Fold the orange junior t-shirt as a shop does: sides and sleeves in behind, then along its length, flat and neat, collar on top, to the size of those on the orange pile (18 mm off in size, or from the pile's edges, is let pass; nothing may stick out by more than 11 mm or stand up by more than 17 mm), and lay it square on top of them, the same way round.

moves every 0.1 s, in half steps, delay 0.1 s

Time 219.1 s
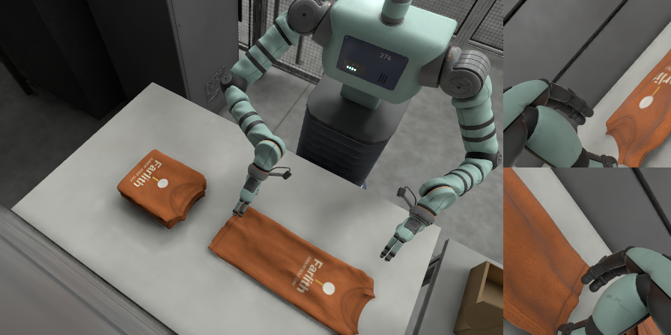C558 R500742366483598490448483416050t513508604i518571606m503571605e491702459 L600728327468587463559549565050t513492604i518430606m503429605e687718398

R489528488513498477500 L504464495510500488500
R492530491509500484500 L504464495509498490500
R496522499 L504464495509498490500
R499516502 L502466494511500491500
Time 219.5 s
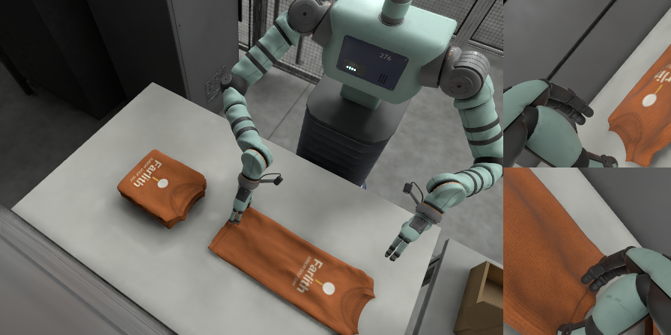C558 R498748363500600500447500415050t513508604i518571606m503571605e491700455 L601720326476593471562537569050t513492604i518430606m503429605e687711387

R501514502500500500500 L502466494511500491500
R501510502 L502466494509500490500
R499508502 L502468494509500490500
R499506504 L500472494509500492500
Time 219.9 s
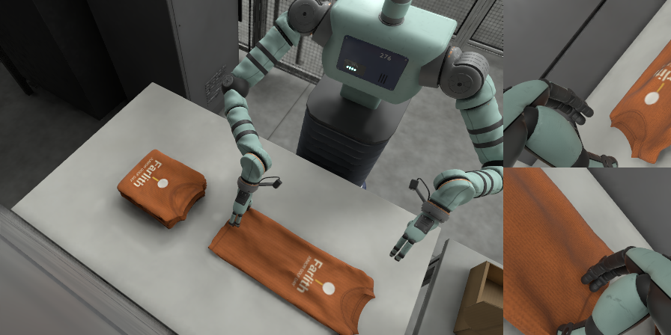C558 R498751363500600500447500415050t513508604i518571605m503571605e492701455 L602714325483596477564529571050t513492604i518430606m503429605e686706380

R499504504 L500474494507500492500
L502474494507500492500
L502476494506500493500
Rm500499501 L501482498504500495500
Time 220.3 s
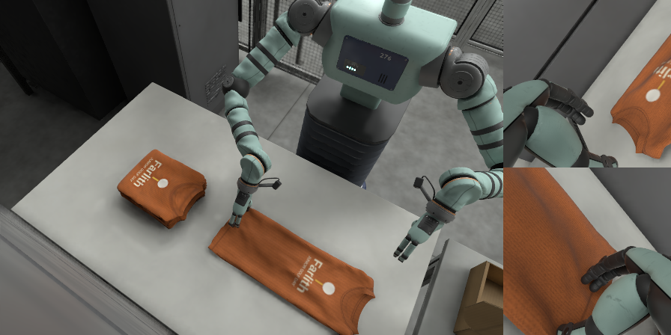C558 R498753363500600500447500415050t513508604i518571606m503571605e493702455 L602708323490598484565519573050t513492604i518430606m503429605e685698372

hold
hold
hold
hold
R499496502 L499496502500502500500
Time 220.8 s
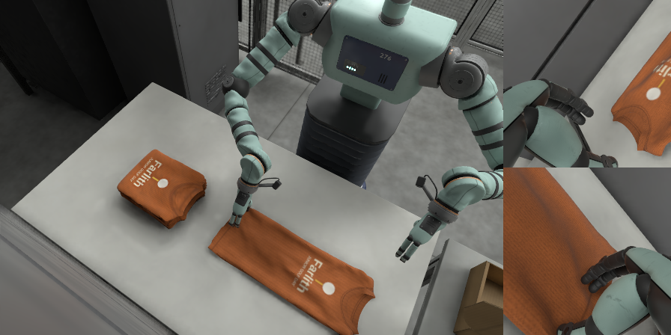C558 R498753363500600500447500415049t513508604i518571606m503570606e493702455 L602707322491598485566517573050t513492604i518430606m503429605e685697371

R499486502e493490496 L493494502498506501500
R501470502500498500500 L484492504496512501500
R502454501498494501500 L479492506494516500500
R504444499495490503500 L477490506494518500500
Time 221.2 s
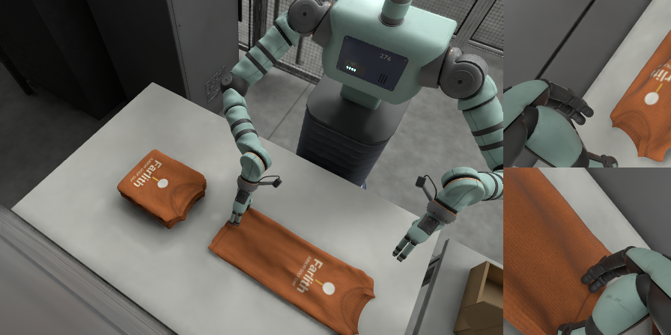C558 R498748363500600500448500414049t513508604i518571606m503570606e491700455 L600706322490598483570519568050t513492604i518430606m503429605e684697371

R509440497494482505500 L475490505491520502500
R515438492492476506500 L474490505491520502500
R515440490492472506500 L473492507490520499500
R518444489494470507500 L471492506490522499500
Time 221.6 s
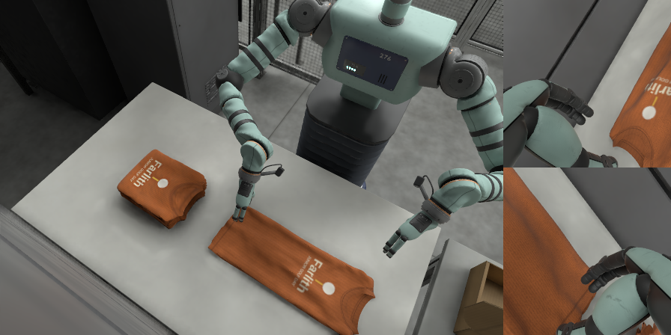C558 R501734360496600494464493407049t513508604i518571606m503570606e487694456 L593705323487597478581523554050t513492604i518430606m503429605e681698369

R517448486494472507500 L469494507489524501500
R519452487492472506500 L469496507487524500500
R519454487493470508500 L469496505486524498500
R517456486493470508500 L469496507488524499500
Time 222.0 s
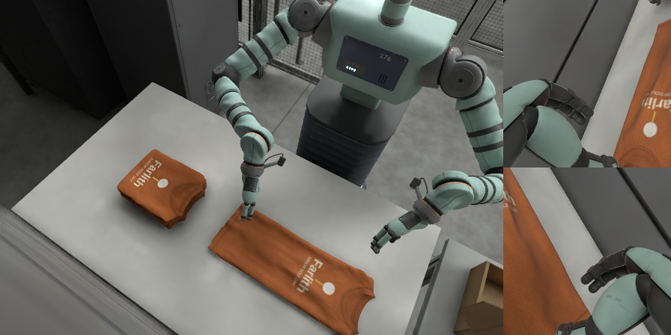C558 R504725357493599488484487402049t513508604i518571606m503570606e485690455 L587704324483595473588527538050t513492604i518430606m503429605e678699369

R517458484493472508500 L471496508488524499500
R519460485495472509500 L471496508486524498500
R520462483495472509500 L471498508486522498500
R520466483495472509500 L471498508487522496500
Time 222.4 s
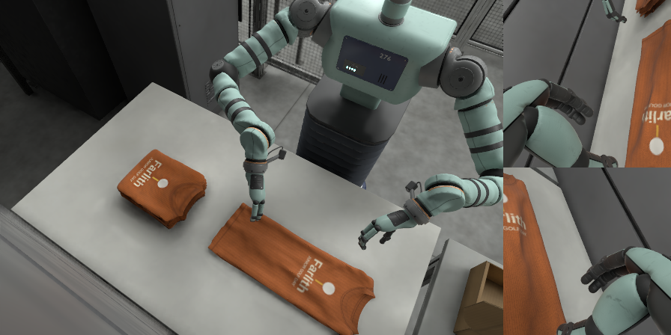C558 R508716353489598482507483402049t513508604i518571606m503570606e484685453 L580704325479592467594528519050t513492604i518430606m503429605e674699367

R520466483495472509500 L472498509487522496500
R518468480495472511500 L475496507488520499500
R520470481497472512500 L475496507488518499500
R520470481497472512500 L477498508488516497500e476504495
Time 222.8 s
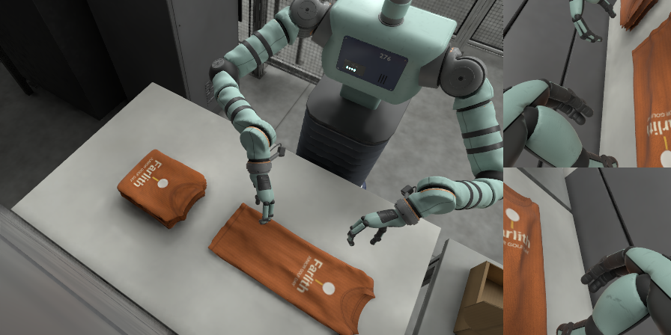C558 R513709347485596476532481407049t513508604i518571606m503570606e485679447 L573704326476589461597526499050t513492604i518430606m503429605e669699365

R518472480497472512500 L479496506488516497500e478504496
R518474482497474512500 L481496507490514497500
R514482489498484508500
L497496503498502499500
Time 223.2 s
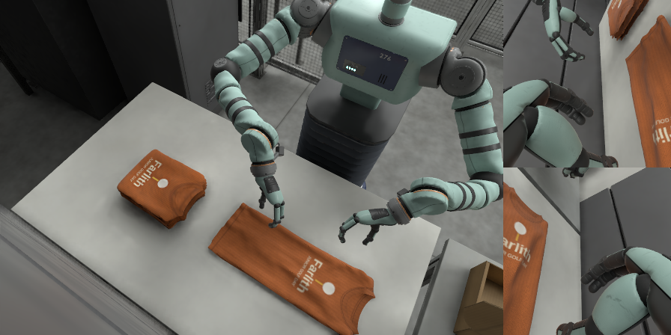C558 R516704343482594471549483415049t513508604i518571606m503570606e486676443 L569704327474587458596524488050t513492604i518430606m503429605e666699364

hold
hold
hold
L501498502
R499502502 L501502502e503498497
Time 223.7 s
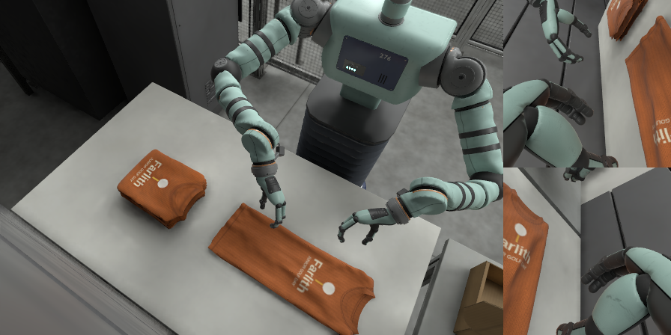C558 R516704343482594471549483415049t513508604i518571606m503570606e486676443 L569704327474587458596523488050t513492604i518430606m503429605e666699364

R499516502e497514497 L499514502e512494487
R499532502e493534494 L499532502e516500480
R499544502501500498500e493550494 L500544500502500501500e516512480
R500554500e493556494 L500552500e514518481
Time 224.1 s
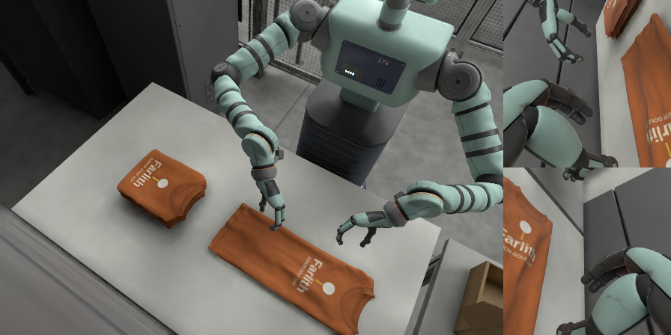C558 R516710343482594471549483415049t513508604i518571606m503570606e486680443 L569710327474587458597523488050t513492604i518430606m503429605e668699362

R500546500e492550491 L499546502e510520482
R501538504e490548493 L501538502e507522483
R501536504e490546493 L501534502e505522483
R499536504e490546491 L501534504e503524482
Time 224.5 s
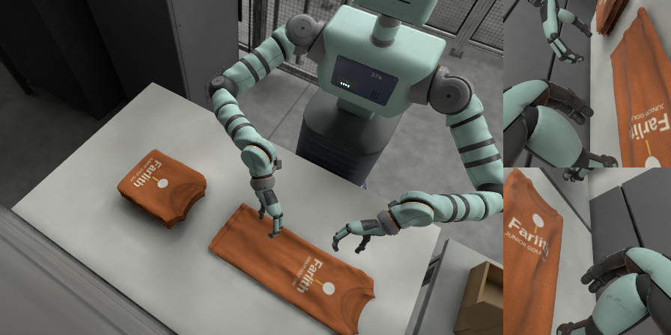C558 R516721343483594471549483415049t513508604i518571606m503570606e483691442 L569721326474587458597524488050t513492604i518430606m503429605e672703358

R499534502e490546491 L501536504e503522482
R501530502e488542490 L499532502e504518480
R501520504e486536490 L501520502e504512478
R501504504499500502500e490520491 L501504504498500499500e503498482
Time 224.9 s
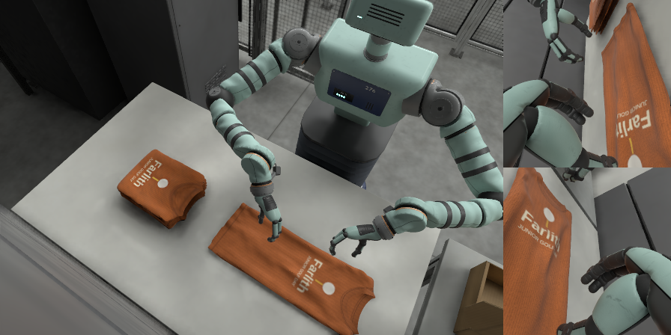C558 R516729343483594471549483415049t513508604i518571606m503570606e481701441 L569729326474587458597524488050t513492604i518430606m503429605e673708354

L501494504e500490492
R501492504
hold
hold
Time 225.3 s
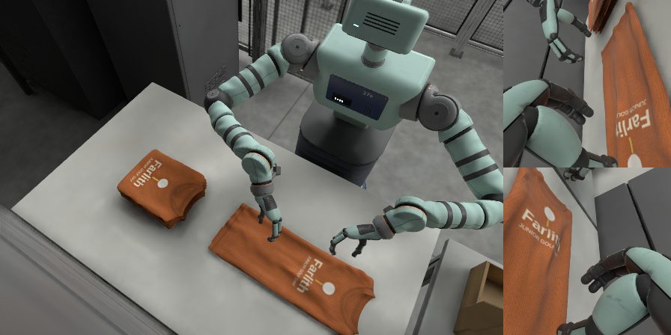C558 R516729343482594471549483415049t513508604i518571606m503570606e479703440 L569729327474587458597523488050t513492604i518430606m503429605e674707352

R505502491499494502500t500502500i500499500m500499499 L489502503498506499500t500498500i500501500m500502500
R510502480501488504500t500503500m500498499 L477504506495512496500t500496500m500501500
R512502474500486506500t500508500i500495500m500497500 L472504509493514494500t500490499i500505499m500503499
R514502473498484508500t500502500i500499500m500499500 L470504510493516496500t500498500i500501500m500501500
